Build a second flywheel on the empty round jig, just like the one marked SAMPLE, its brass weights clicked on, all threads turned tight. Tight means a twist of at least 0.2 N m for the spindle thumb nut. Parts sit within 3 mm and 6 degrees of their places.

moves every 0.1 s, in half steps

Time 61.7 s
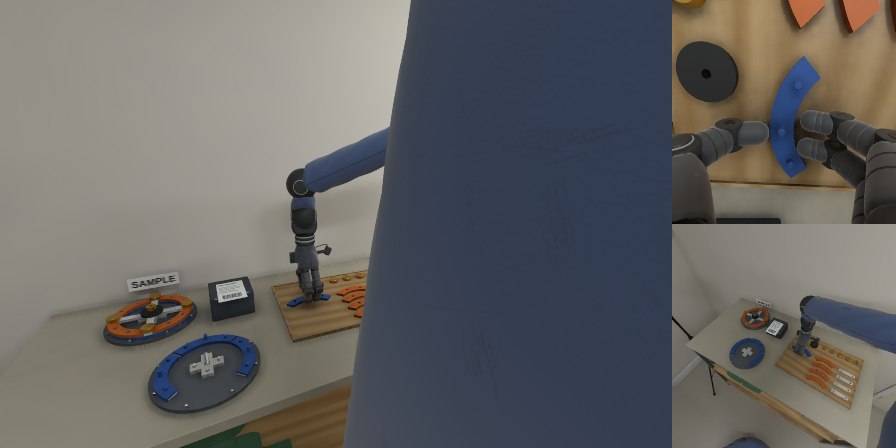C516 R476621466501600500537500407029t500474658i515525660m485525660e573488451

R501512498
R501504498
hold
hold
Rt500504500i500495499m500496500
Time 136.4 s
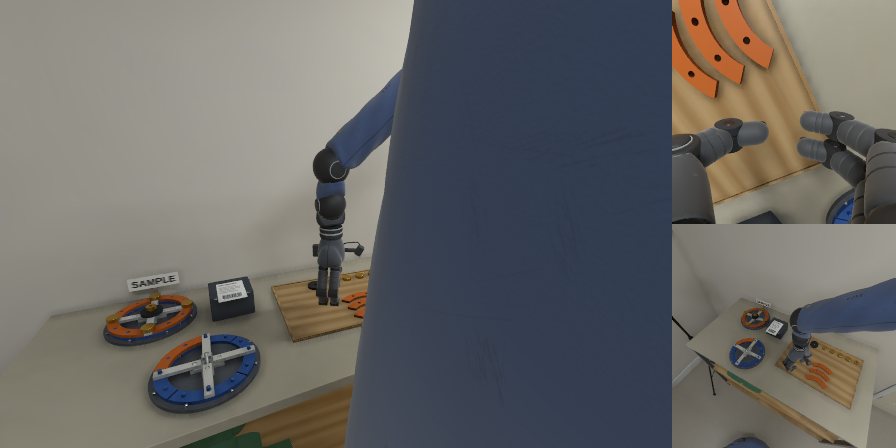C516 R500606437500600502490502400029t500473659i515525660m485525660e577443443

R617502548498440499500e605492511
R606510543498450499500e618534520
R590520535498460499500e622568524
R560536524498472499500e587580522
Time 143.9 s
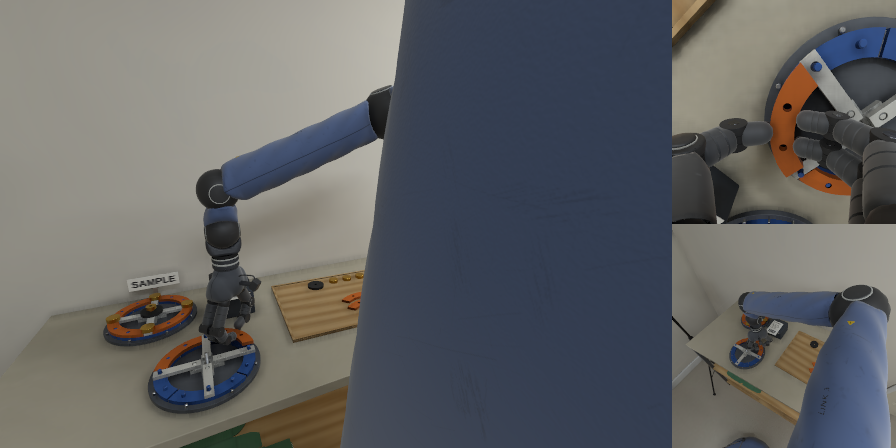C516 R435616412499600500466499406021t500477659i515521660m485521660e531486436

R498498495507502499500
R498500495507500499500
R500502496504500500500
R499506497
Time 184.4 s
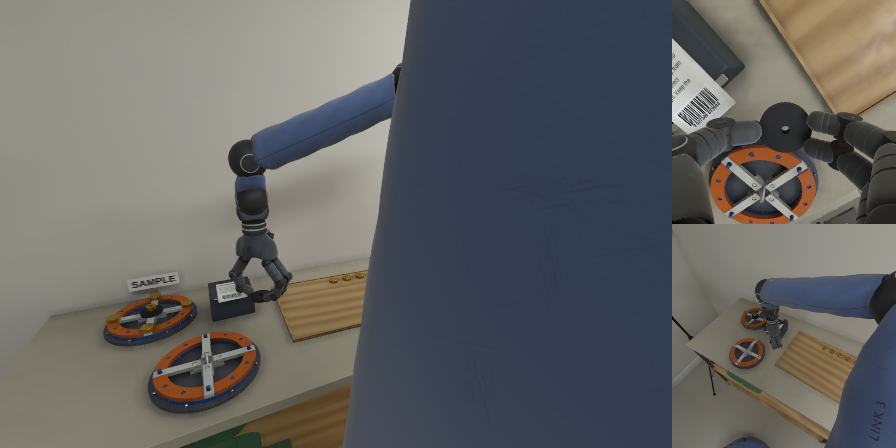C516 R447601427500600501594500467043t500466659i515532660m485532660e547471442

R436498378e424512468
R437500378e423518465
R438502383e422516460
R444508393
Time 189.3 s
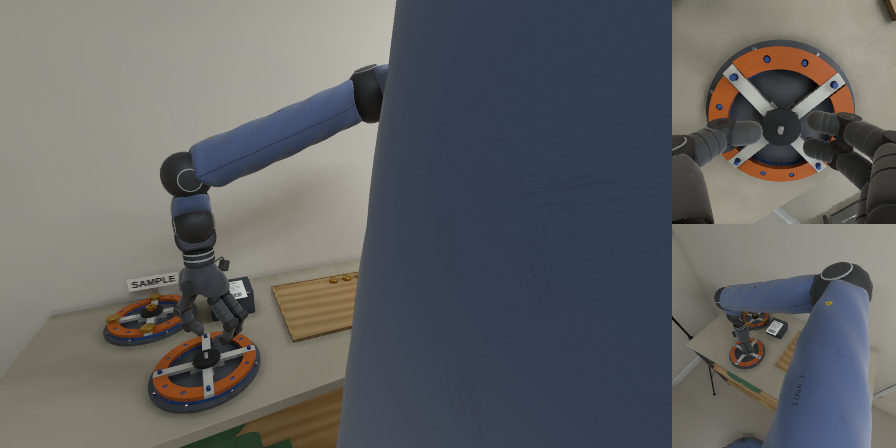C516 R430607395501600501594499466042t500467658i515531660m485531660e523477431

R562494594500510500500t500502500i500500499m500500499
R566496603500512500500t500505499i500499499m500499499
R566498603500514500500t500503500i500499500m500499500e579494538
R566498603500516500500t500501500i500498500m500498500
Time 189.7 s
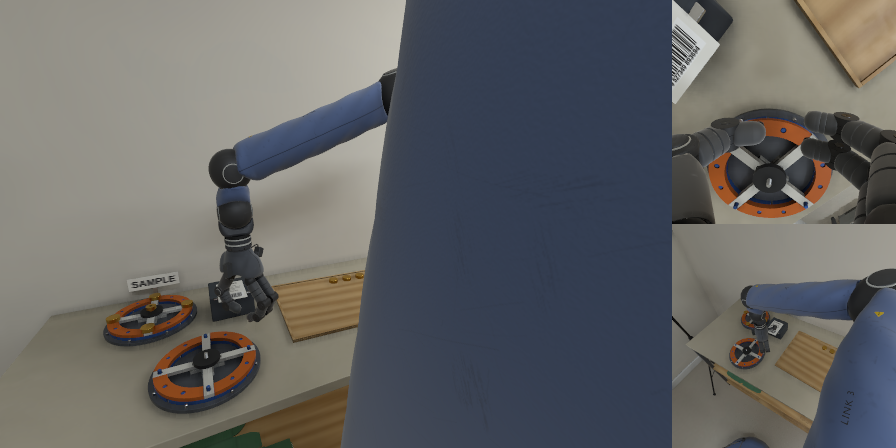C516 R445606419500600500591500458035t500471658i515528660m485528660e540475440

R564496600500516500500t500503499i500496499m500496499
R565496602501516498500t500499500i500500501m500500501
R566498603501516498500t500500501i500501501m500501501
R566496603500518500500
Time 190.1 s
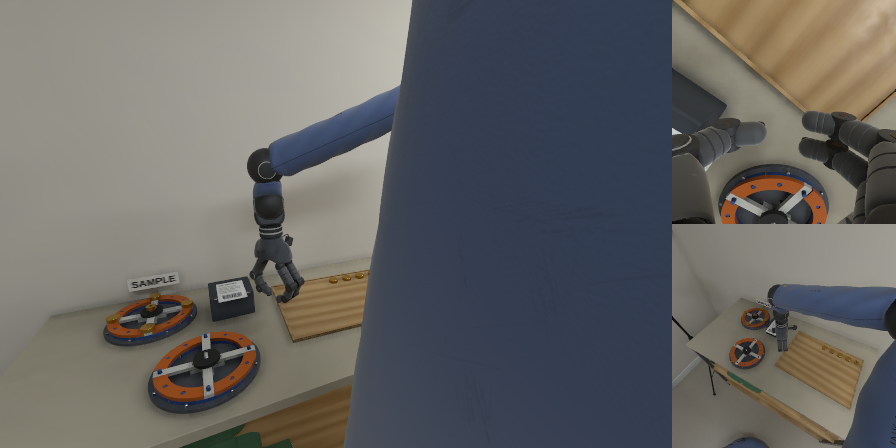C516 R460606441501600500585499447033t500471658i515527660m485527660e557475446

R566496603502518501500e569498519
R566498603502516501500
R566496603500516500500
R566498603501516498500
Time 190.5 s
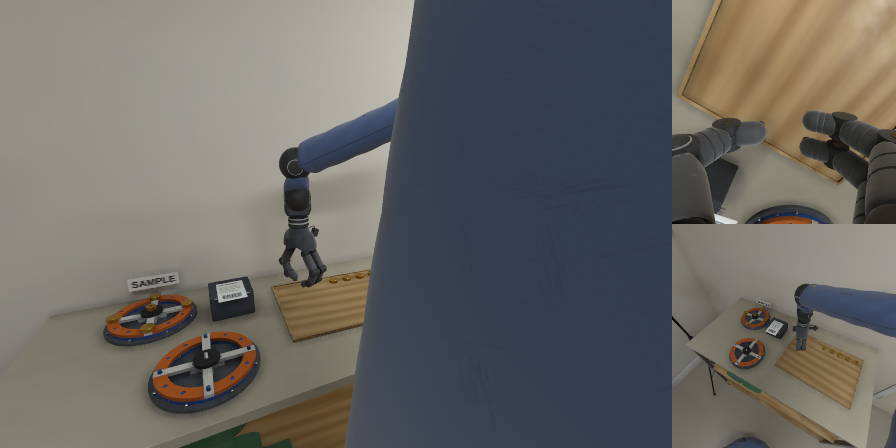C516 R474606464500600499577500437034t500471659i515527660m485527660e572475450

R565498602503516499500
R565500601502514501500e541508507
R565502598502512501500e533508506
R557508587503512499500e521512504
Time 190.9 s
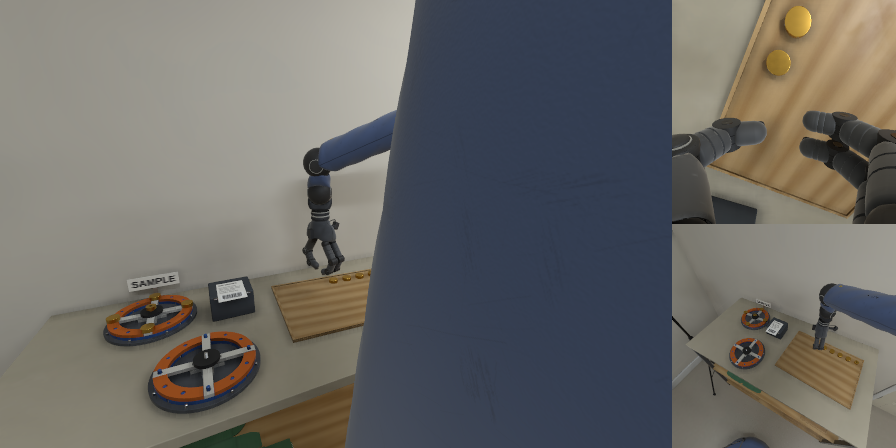C516 R489606487500600499570500429034t500471659i515528660m485527660e582476451

R545520570501510498500
R529534544
R514540521502504501500
R503532504
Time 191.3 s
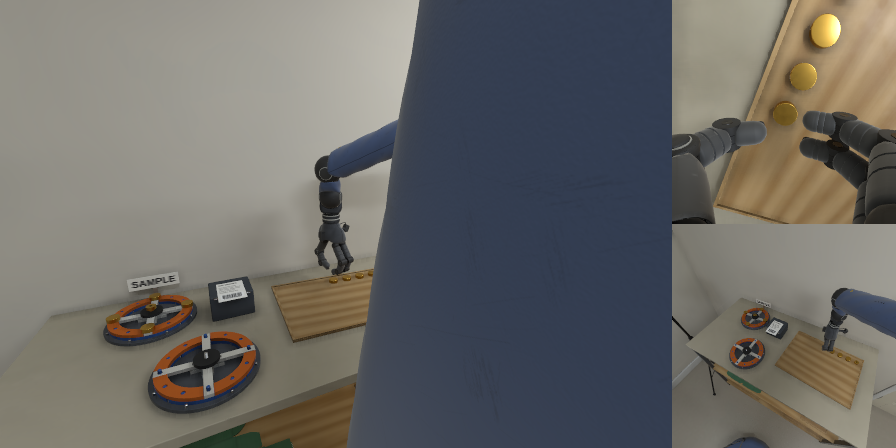C516 R496614498500600499567499425034t500471659i515528660m485527660e583481452

R501518498
R500506496
hold
hold
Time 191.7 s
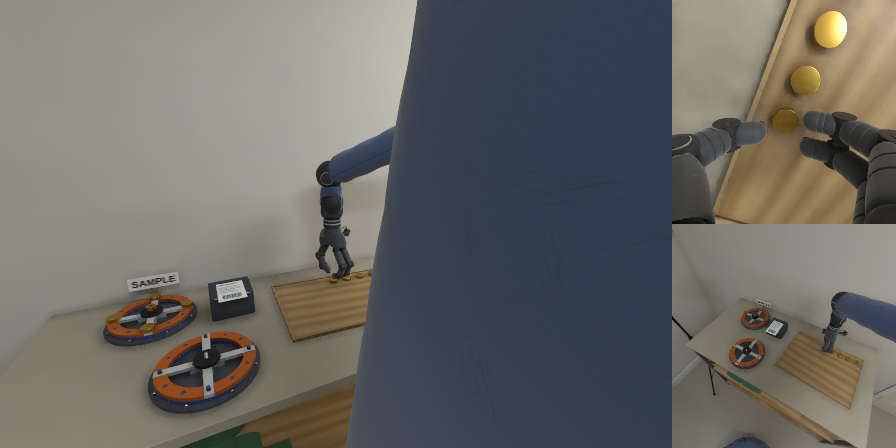C516 R496616498500600500566500425034t500471659i515528660m485527660e584483452

hold
hold
hold
R498496495
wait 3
R501504498
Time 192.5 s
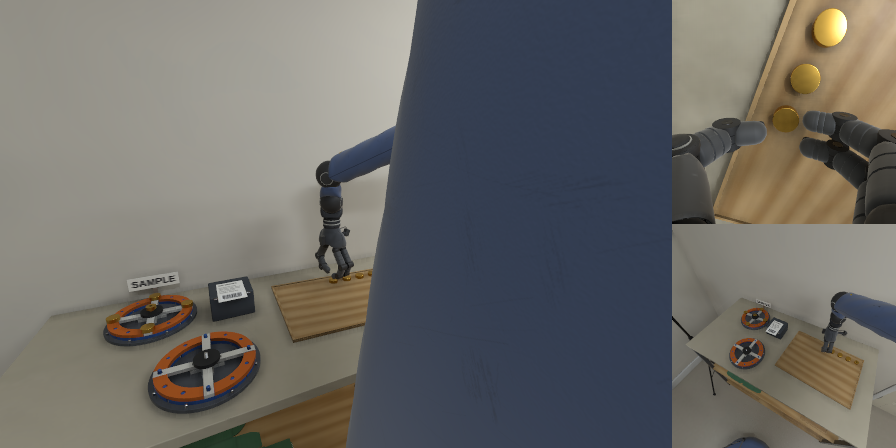C516 R496616497500600500566500425034t500471659i515528660m485527660e583483452

R501514498
R502522496
R500522496
R499514497
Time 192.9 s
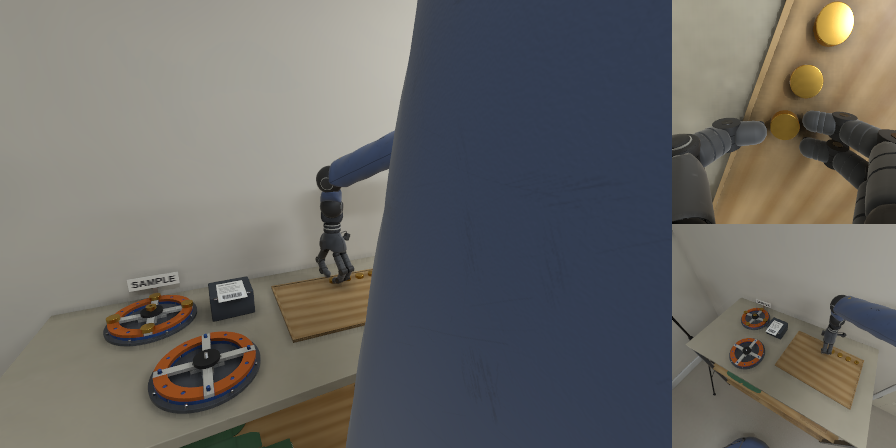C516 R496621497500600500566500425034t500471659i515528660m485527660e583486452

R498506499
hold
hold
hold
Rt500505500i500495500m500495500
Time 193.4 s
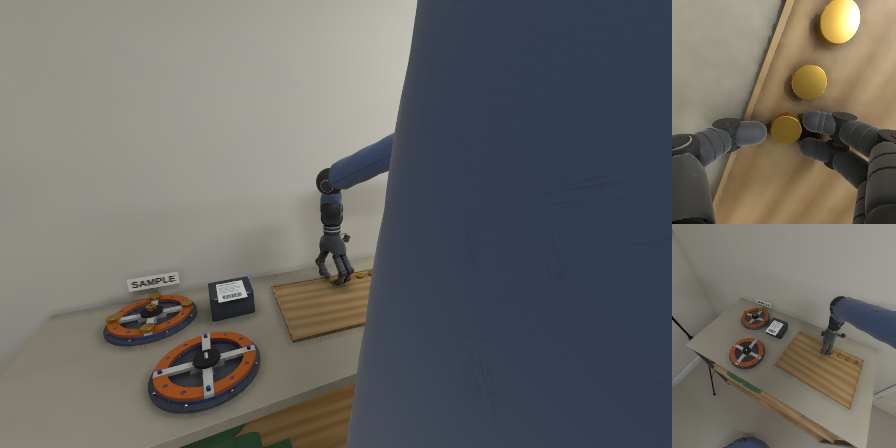C516 R496622498500600500566500425033t500471659i515527660m485527660e582487452

hold
Rt500504500i500495500m500495500
Rt500503500i500495500m500495500
R500498496i500498500m500495500
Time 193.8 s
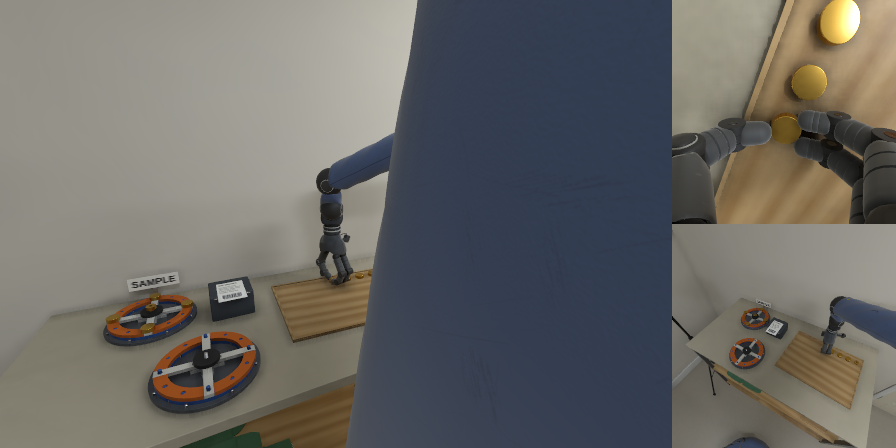C516 R496622498500600500566500425023t500476659i515522661m485521660e582487452

Rt500498500i500500499m500495500
Rt500500499i500498499m500499499
Rt500503498i500496498m500498498
Rt500505497i500495498m500498498
hold
Rt500505498i500495498m500497499
hold
Ri500494498
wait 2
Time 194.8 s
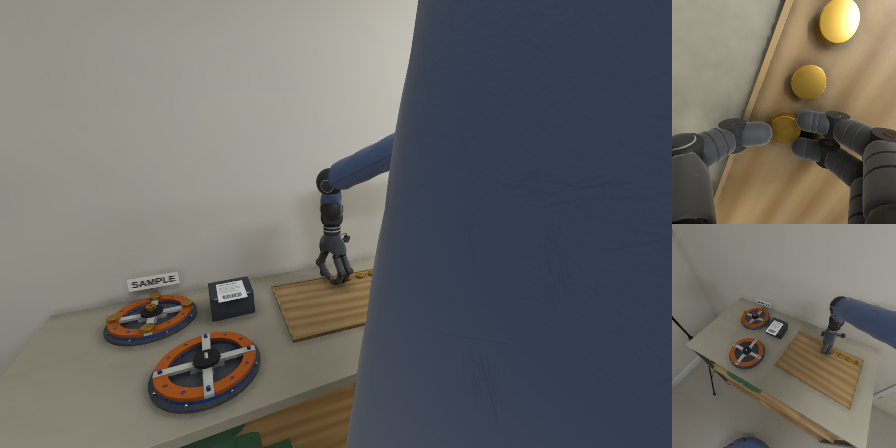C516 R496622497500600500566500425021t500477658i515521660m485519660e582487452

R501486498m500496499
R499470497
R496446491t500506498i500493497
R489428477m500496498
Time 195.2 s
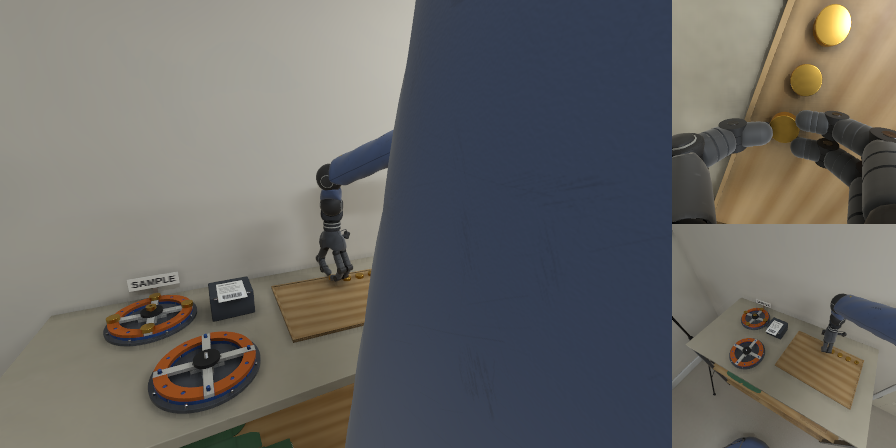C516 R496617497500600500566500425020t500477658i515521660m485518660e584483452

R475430443e493458496
R460446408t500507497m500495498e482468495
R448468386i500493497
R446488381
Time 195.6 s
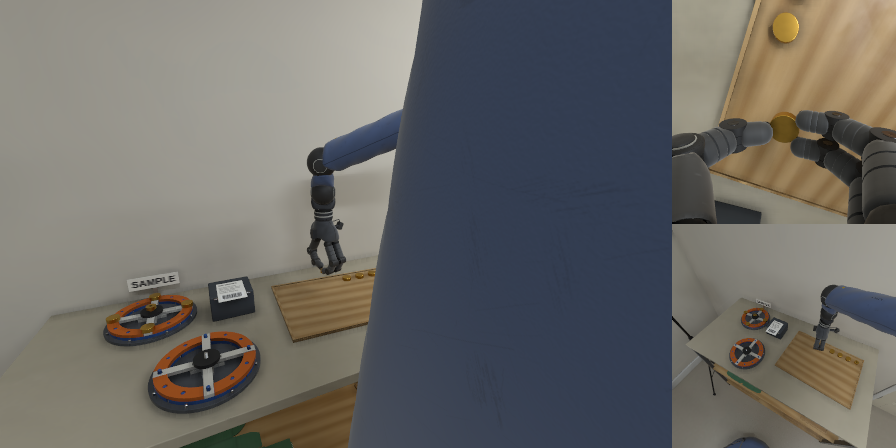C516 R488606480500600501566501425019t500477658i515521660m485518660e584476451

R445498380
R445498378
R445496380e450504492
R445496378500498500500
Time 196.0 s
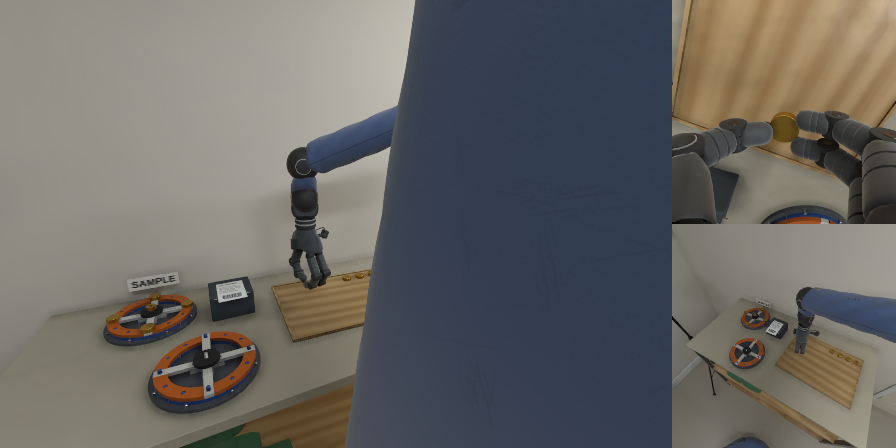C516 R476606455500600500566500425019t500477658i515521660m485518660e575476450

R444496377
R447498379
R446498381
R445498378e425510480
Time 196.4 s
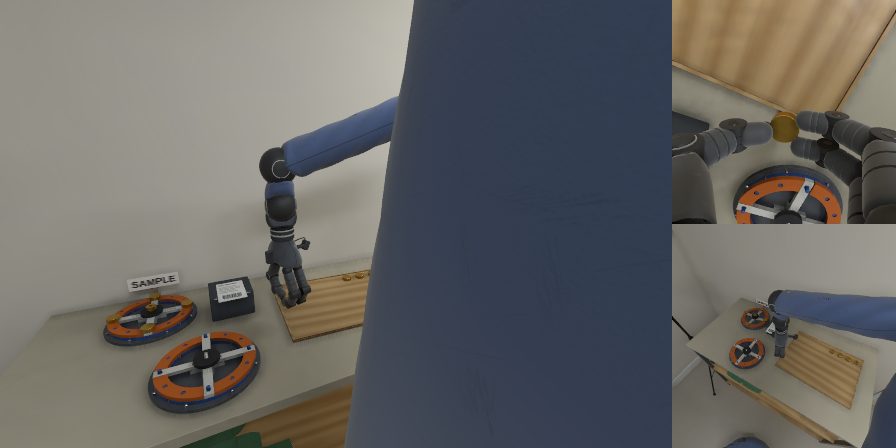C516 R464606429500600501567501426019t500477658i515521660m485518660e561478447

R447498379e422508476
R445496378e420510473
R447498379e421516471
R446496381e415512464
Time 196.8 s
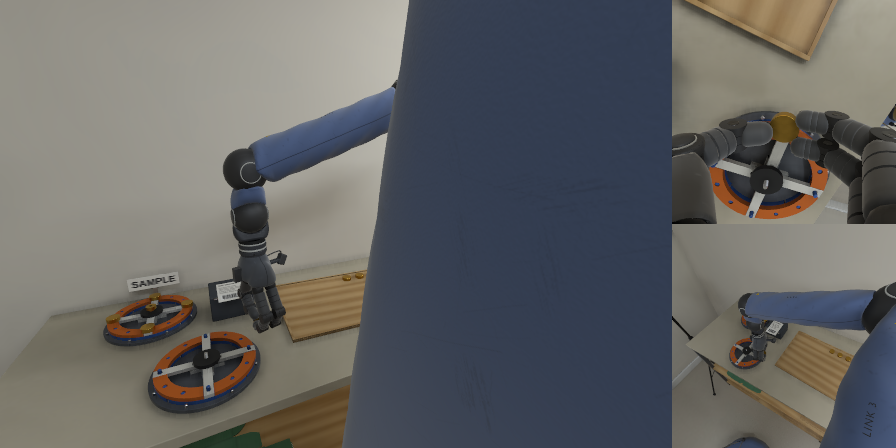C516 R452606404500600501567501426019t500477658i515521660m485518660e544479442

R446498381
R446500381e408498451
R453504391e412482448
R460512408e425492453
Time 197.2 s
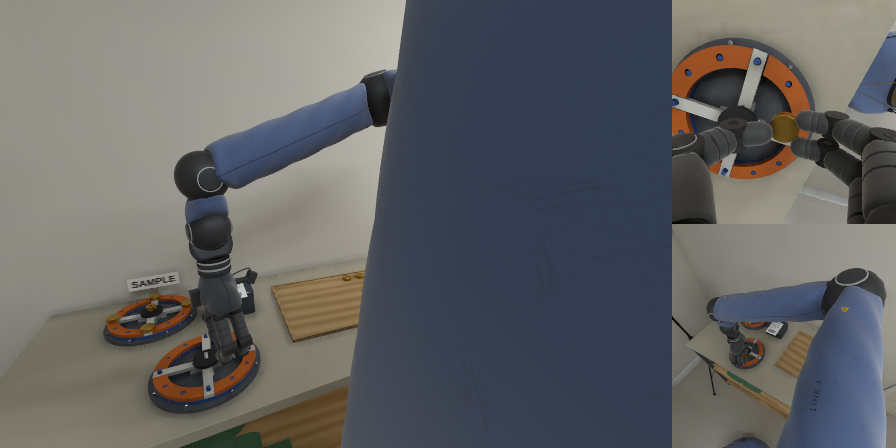C516 R442606382500600501567500426019t500477658i515521660m485518660e524478431

R473524435
R482534460
R493530483
R498522495499498502500
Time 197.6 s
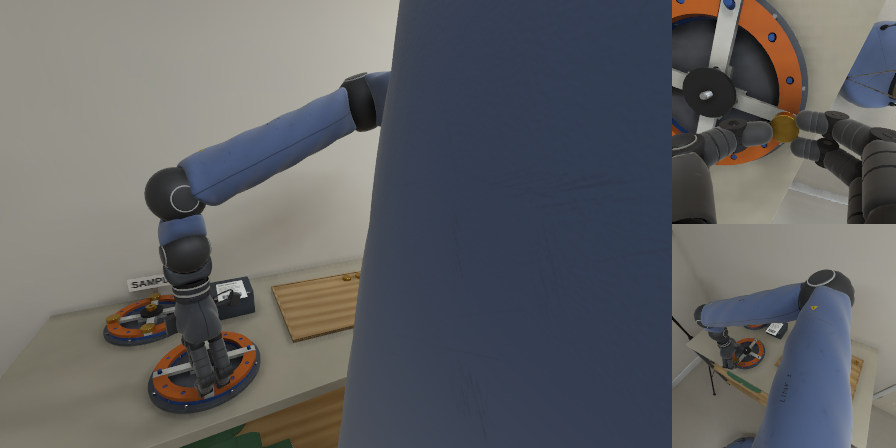C516 R437613370500600500567500426019t500477658i515521660m485518660e516482426

R501508498
hold
hold
hold
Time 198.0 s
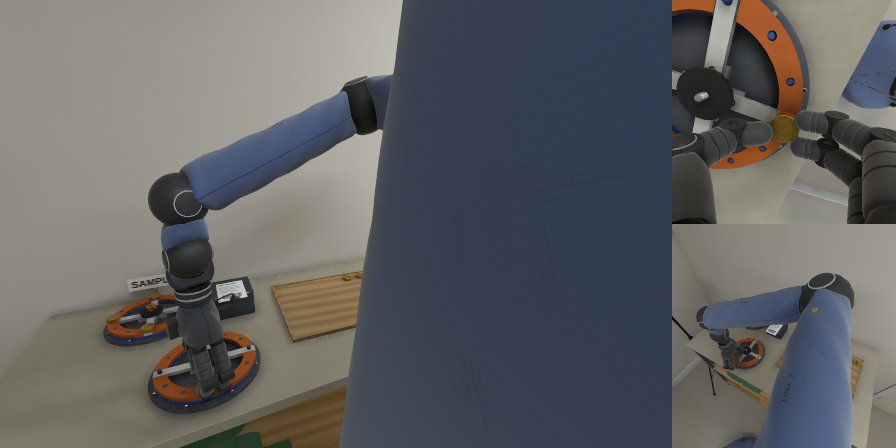C516 R437614370500600500567500426019t500477658i515521660m485518660e516483427

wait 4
R499498497
hold
hold
hold
R499500497
R499502497
R500504496
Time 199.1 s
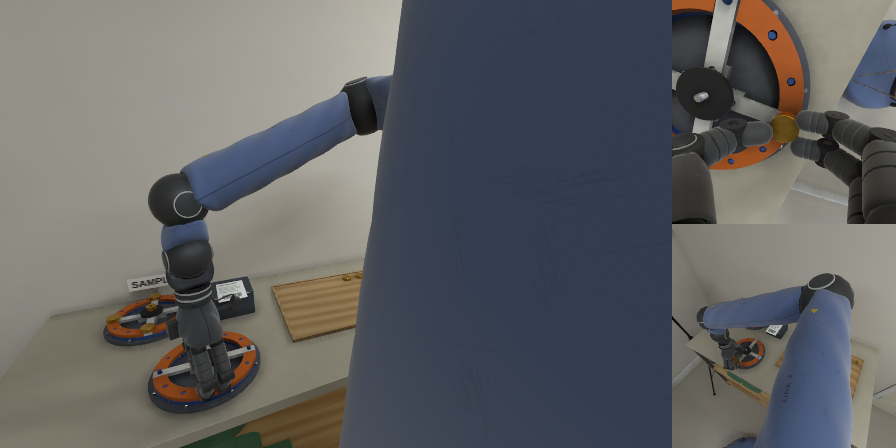C516 R436615370500600500567500426019t500477658i515521660m485518660e516484427

R500506496
R499508497
R499506497
hold
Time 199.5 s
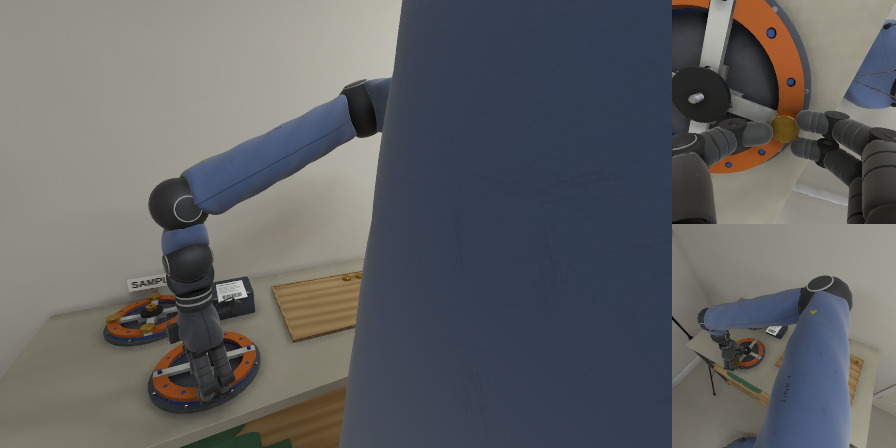C516 R436617370500600500567500426019t500477658i515521660m485518660e516485426

hold
R501504498
R501510498
R501512498
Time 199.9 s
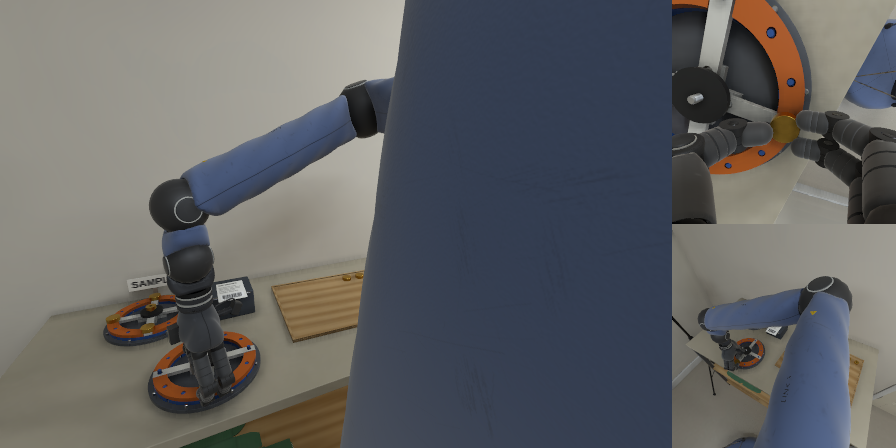C516 R436617370499600500567501426020t500477657i515521660m485518660e516485426

R499514497t500506498i500492496m500495497
R499518497
R501518498
hold
R501514498
R501508498
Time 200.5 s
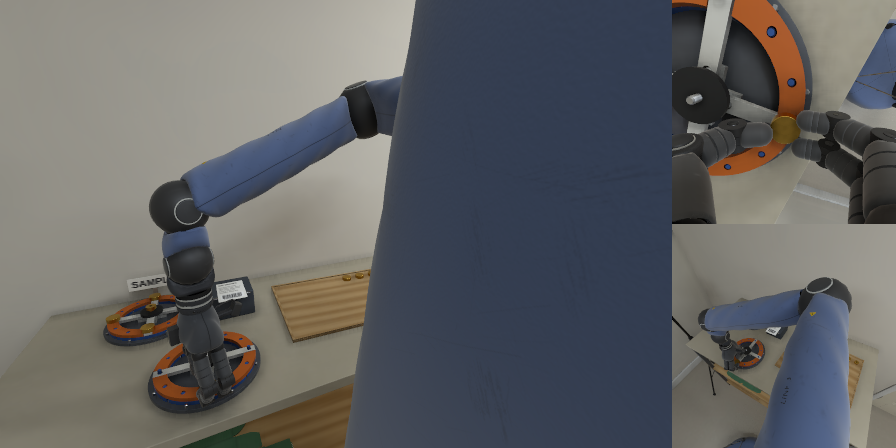C516 R436618370499600500568501426020t500477656i515521660m485519659e515486426

R501500498
R501498498
hold
hold
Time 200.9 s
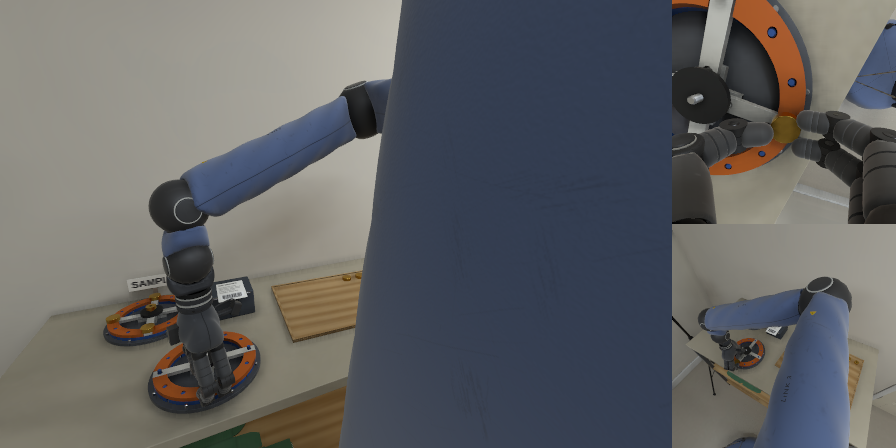C516 R436617370499600500567501426020t500478657i515522660m485519660e516486426

R500496496
hold
R499498497
hold
Ri500493497
Rt500503499i500497499m500498499
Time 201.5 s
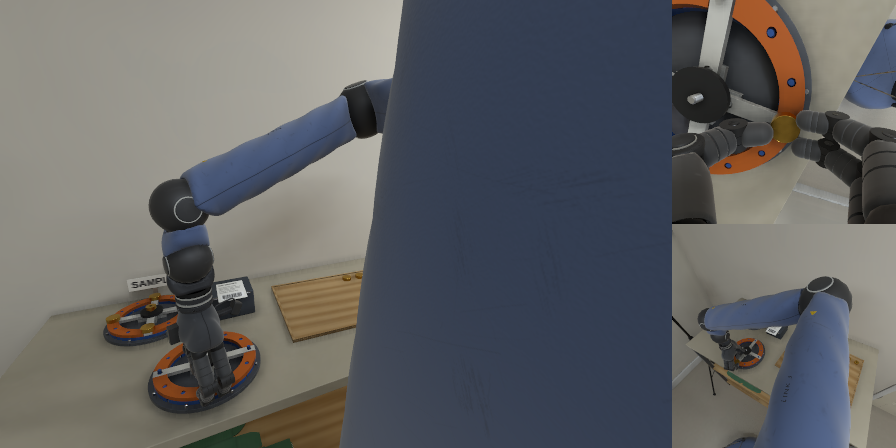C516 R436617370499600500567501426019t500478657i515521660m485519660e516486426

Rt500499500i500501500m500501500
Rt500498500i500502500m500502500
Rt500496500i500503500m500503500
Rt500495500i500504500m500504500
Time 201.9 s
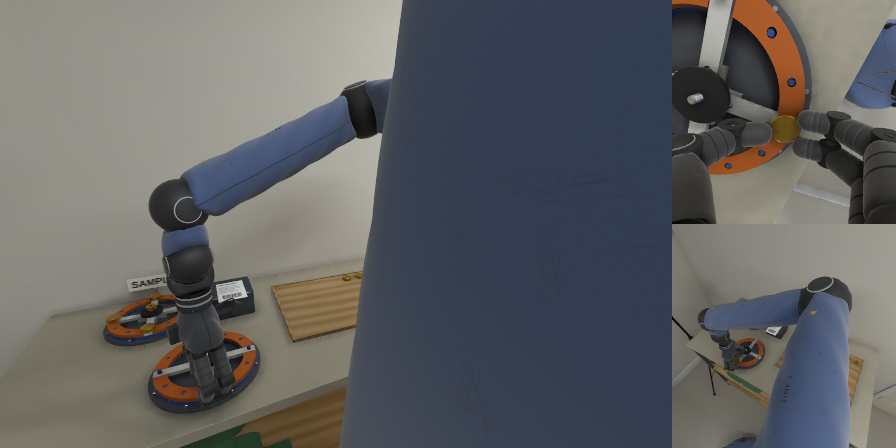C516 R436617370500600500567500426023t500476657i515523661m485520660e516486426

Rt500494501i500506500m500508500
hold
Ri500503499
hold
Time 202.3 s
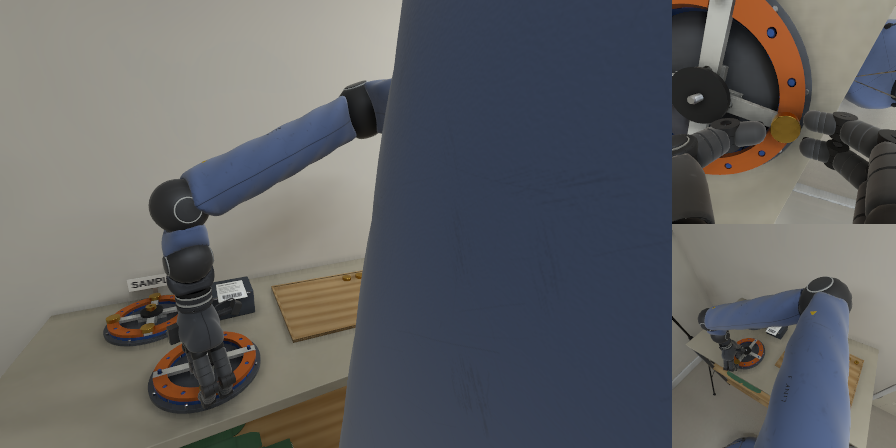C516 R436617370500600500567500426035t500470658i515528660m485528660e516486426

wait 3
R501498498
R501496498
R501486498
R501476498
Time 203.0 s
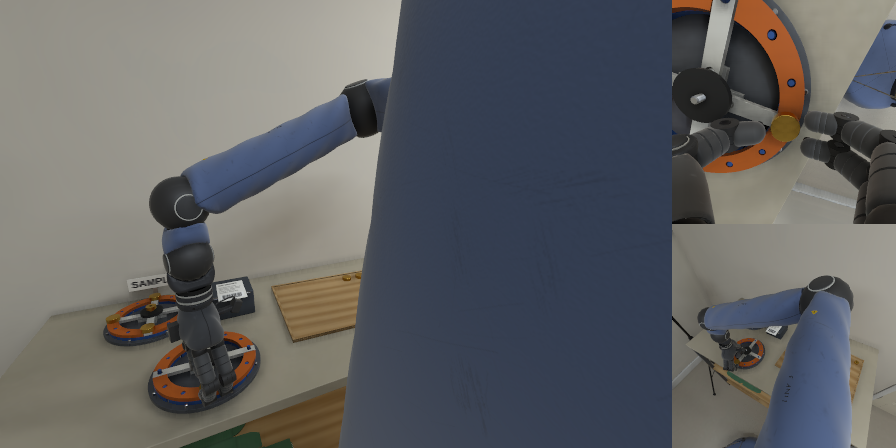C516 R437616370500600500567500426036t500470658i515529660m485528660e516485427

R506464510
R514452525
R530456556501502498500
R547470584
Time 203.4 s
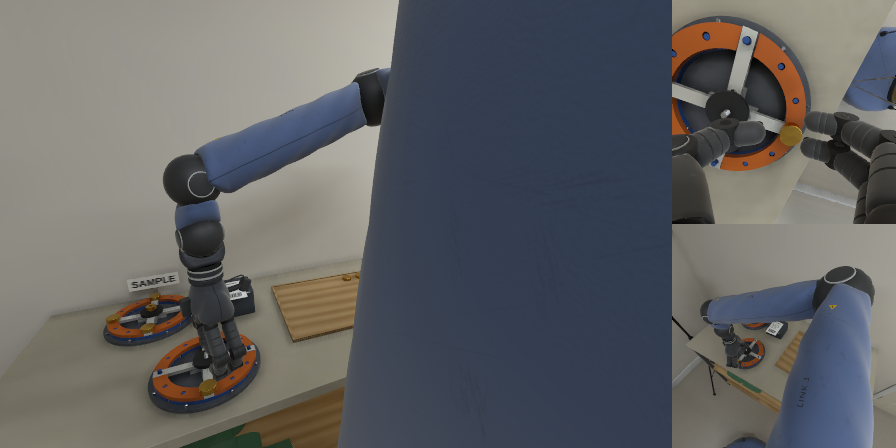C516 R441607379500600501567501426036t500470658i515529660m485528660e522479430

R556486602e584480547
R558492610e587480544
R558496610
R557498608
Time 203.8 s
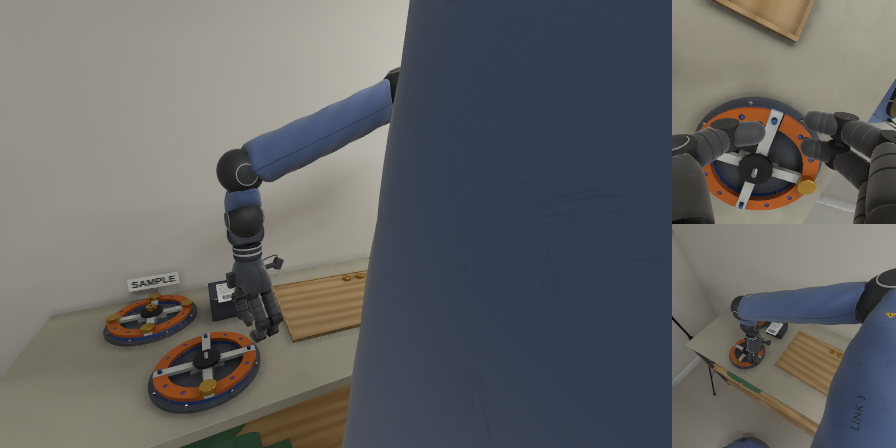C516 R453606400500600500567500426036t500470658i515529660m485528660e541475440

R557498608
R557496608
R557496608e579490525
R559498609e577490521
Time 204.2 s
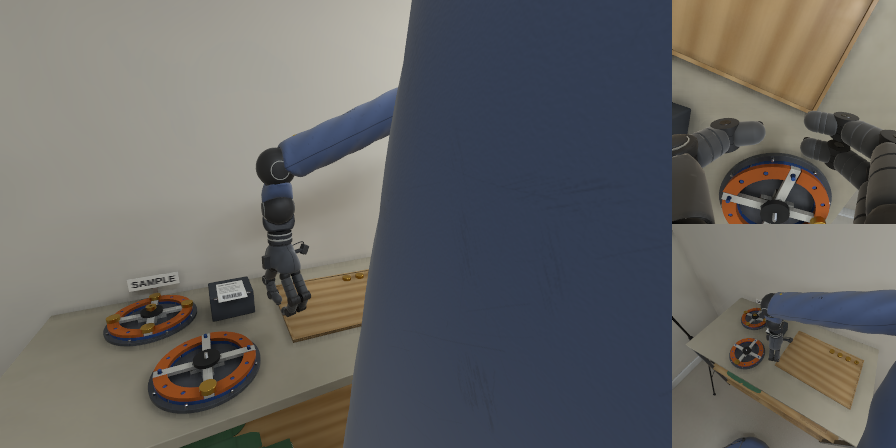C516 R466606424500600500567500426036t500470658i515529660m485528660e560473447

R557498608e570496518
R559498609e569496515
R557496608
R558496606500502500500
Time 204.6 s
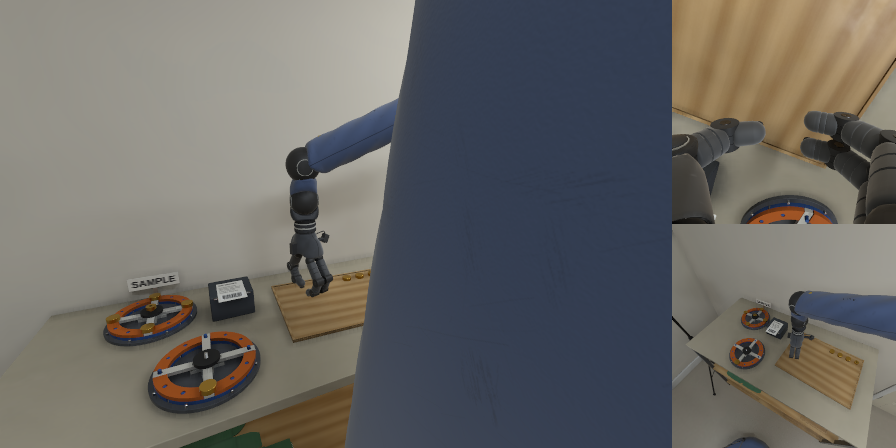C516 R480606451500600500567500426036t500470658i515529660m485528660e575471450

R559498609
R559498609e546500506
R557496608
R557496608
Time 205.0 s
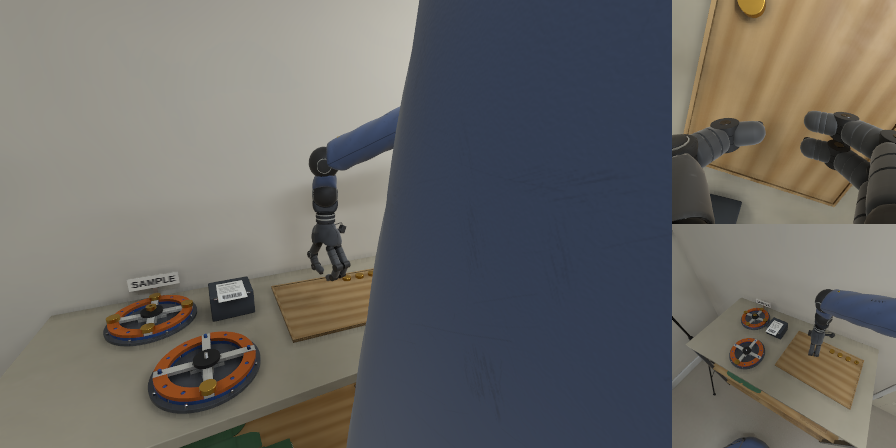C516 R493606474500600499566500425036t500470658i515529660m485528660e587471451

R557498608
R558502606
R550508595e504510502
R544516581e498526504
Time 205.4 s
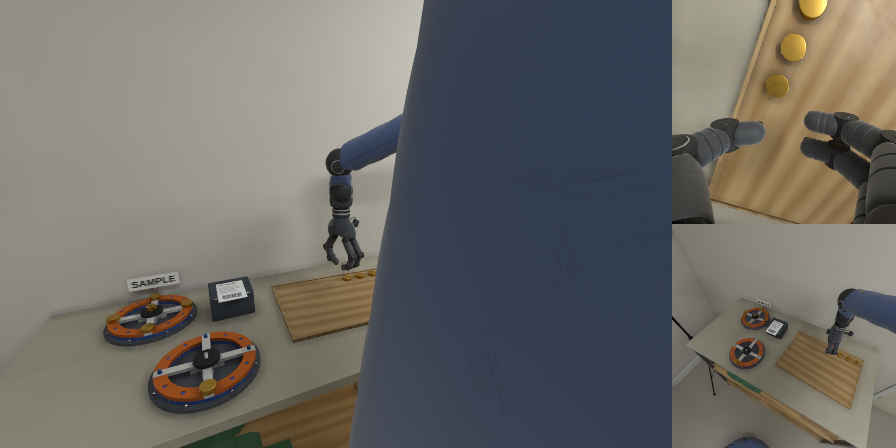C516 R505607497500600499566499425036t500470658i515529660m485528660e592472451

R530528556e502548505
R518540527503502499500e497556505
R507536508e494544504
R500524500e490530502
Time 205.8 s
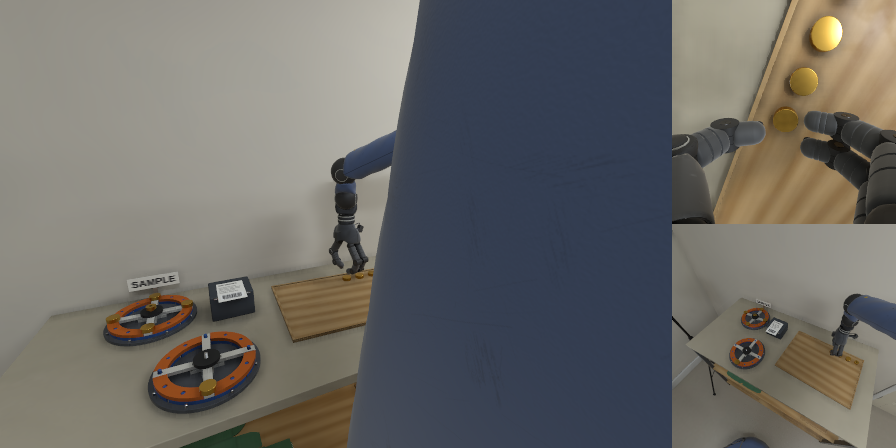C516 R509615503500600500566500425036t500470658i515529660m485528660e593481452

R500512496e493518501
Re491508500
hold
hold
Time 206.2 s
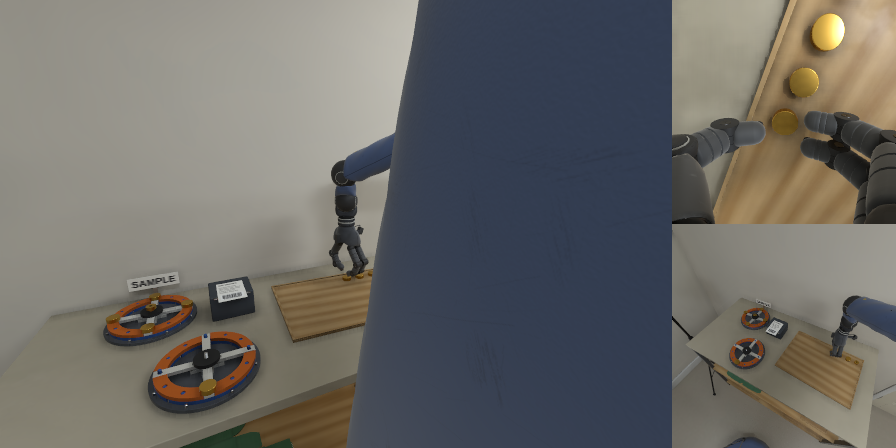C516 R509617503500600500566500425036t500470658i515529660m485528660e593481452

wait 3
R497494496
hold
R498496495
hold
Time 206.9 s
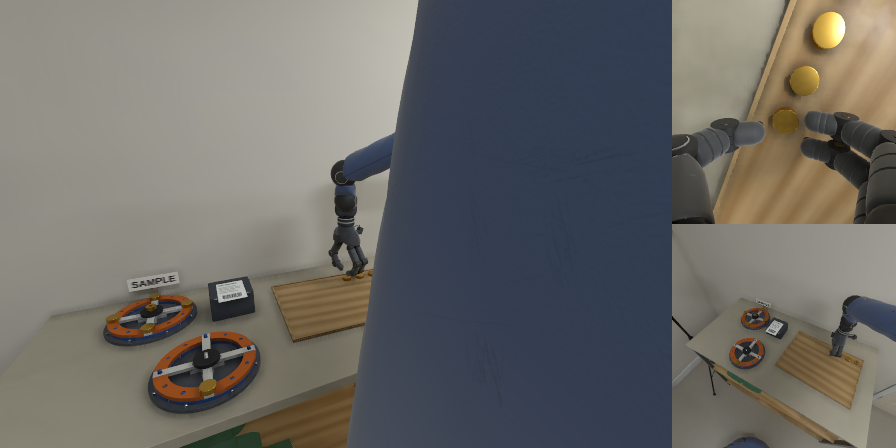C516 R508616502500600500566500425036t500470658i515529660m485528660e593481452

R499496497
R499498497
R499508497
R500516496
R500522496
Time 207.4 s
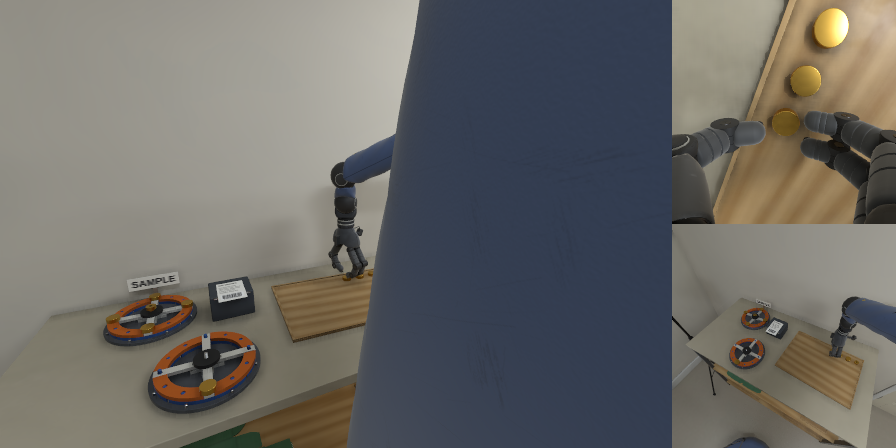C516 R508618502500600500566500425036t500470658i515529660m485528660e592483452

R501520498
R501514498
R500506496
hold
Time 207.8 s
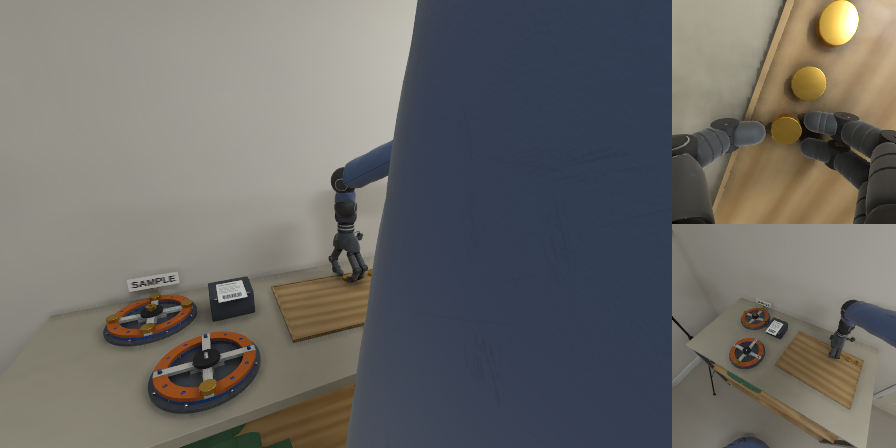C516 R508622502500600500566500425036t500470658i515529660m485528660e591485453

hold
hold
hold
Rt500507500i500495500m500495500
hold
